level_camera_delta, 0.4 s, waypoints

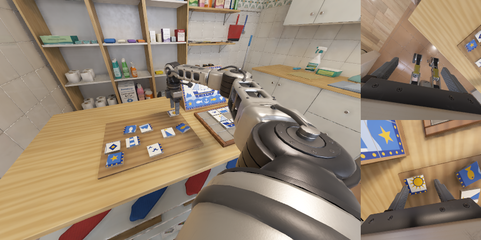R -31 341 584, 1 100 0, 38 0 -92, 66. L -354 144 7, 0 100 0, 62 0 79, 110. Base. Head -52 36. Camera 390, 0 58 81, 100 0 0

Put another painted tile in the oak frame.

R489505514500500501500 L500500500 B500500500
